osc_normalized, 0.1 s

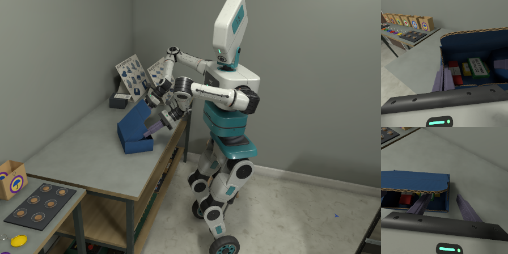R 504 -216 909, 64 7 -76, 5 -100 -5, 80. L 484 -12 904, 85 10 -52, 15 -99 5, 2. Base. Camera 703 1316 1663, -30 -84 -46, -95 29 9

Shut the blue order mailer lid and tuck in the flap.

[0.000, 0.000, 0.000, 0.000, 0.000, 0.000, -0.25, 0.000, 0.000, 0.000, 0.000, 0.000, 0.000, 0.99, 0.000, 0.000, 0.000]
